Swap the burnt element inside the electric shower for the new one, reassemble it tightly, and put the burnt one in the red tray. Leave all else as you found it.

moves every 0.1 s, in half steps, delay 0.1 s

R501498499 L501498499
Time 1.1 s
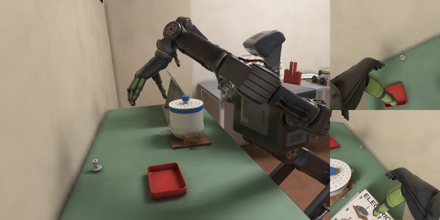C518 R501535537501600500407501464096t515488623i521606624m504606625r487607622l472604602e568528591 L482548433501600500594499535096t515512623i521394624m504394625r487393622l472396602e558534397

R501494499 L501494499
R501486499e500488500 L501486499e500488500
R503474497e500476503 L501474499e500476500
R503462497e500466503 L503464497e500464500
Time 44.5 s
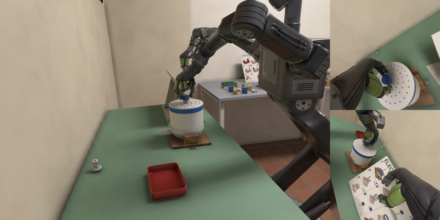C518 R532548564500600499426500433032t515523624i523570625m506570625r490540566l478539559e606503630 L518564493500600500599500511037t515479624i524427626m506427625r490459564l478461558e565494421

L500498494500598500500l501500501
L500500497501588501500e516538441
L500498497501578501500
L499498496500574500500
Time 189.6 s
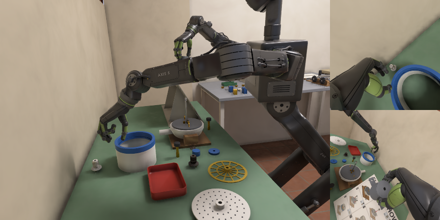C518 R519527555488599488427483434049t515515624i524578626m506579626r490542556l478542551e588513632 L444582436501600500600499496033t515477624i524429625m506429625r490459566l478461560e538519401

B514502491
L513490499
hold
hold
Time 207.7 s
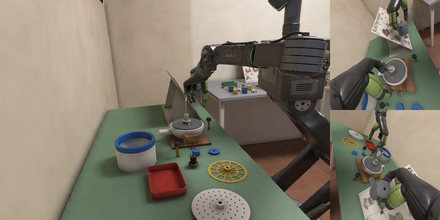C518 R542567543489599487435483426049t515515624i523578626m507579626r490542556l478542551e602527633 L531570471499600500557500418056t515489624i523418626m506418625r490460566l478461560e585520384

L537558440500464500500e561524463
L533554450500466500500
L525552460499468499500
L520548468499474499500
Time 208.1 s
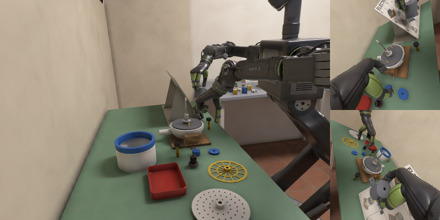C518 R542567543489599487435483426049t515515624i523578626m507579626r490542556l478542551e602527633 L539583459499600500577501436056t515489624i523418626m506418625r490460566l478461560e597525377

L514544476500480500500
L510540485500484500500
L506534492500488500500
L504524496500492500500
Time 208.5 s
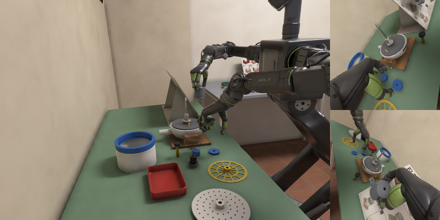C518 R542567543489599487435483426049t515515624i523578626m507579626r490542556l478542551e602527633 L542593454500600500586500449056t515489624i523418626m506418625r490460566l478461560e600529376

L503514500500494500500
L503506500
hold
hold
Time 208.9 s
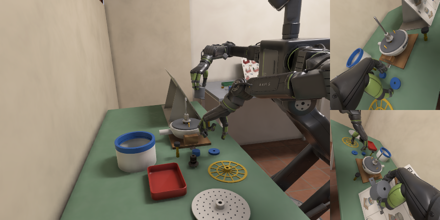C518 R542567543489599487435483426049t515515624i523578626m507579626r490542556l478542551e602527633 L542596454500600500588500452056t515489624i523418626m506418625r490460566l478461560e599530376

hold
L501522499
L500546497500498500500
L502552496
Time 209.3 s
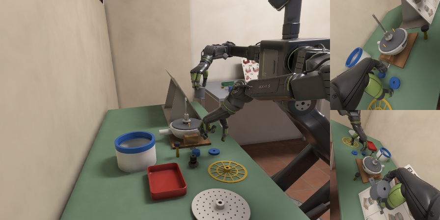C518 R542567543489599487435483426049t515515624i523578626m507579626r490542556l478542551e602527633 L542601453500600500588500452055t515489624i523418626m506418625r490460566l478461560e598531376

L503546497
L503536500
L501530501
L503522500
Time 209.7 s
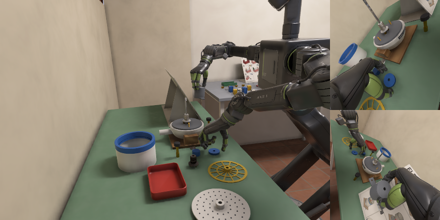C518 R542567543489599487435483426049t515515624i523578626m507579626r490542556l478542551e602527633 L542610453500600500588500453055t515489624i523418626m506418625r490460566l478461560e596534377

L503512500
L501504499
hold
Lt501499500
hold
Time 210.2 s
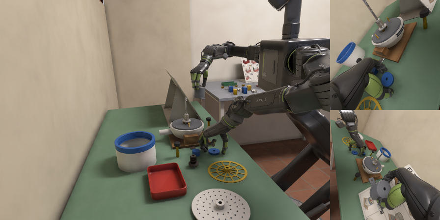C518 R542567543489599487435483426049t515515624i523578626m507579626r490542556l478542551e602527633 L542612453500600500588500453056t515489624i523418626m506418625r490460566l478461560e596535377

Lt500495500i501504500m500505500
hold
Li500505500m500505500
Lt500495500i500506500m500505500
Li500506500m500505500
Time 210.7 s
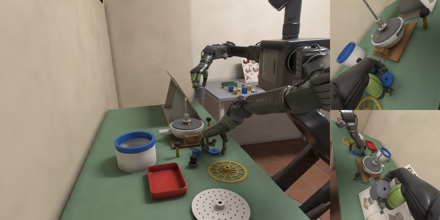C518 R542567543489599487435483426049t515515624i523578626m507579626r490542556l478542551e602527633 L542612453500600500588500453048t515486624i524424626m506424625r490460566l478461560e596535377

Ri500490499m499488497 Li500507500m500505500
Lt500495500i500507500m500505500
Li500507500m500505500
Lt500495500i500507500m500505500
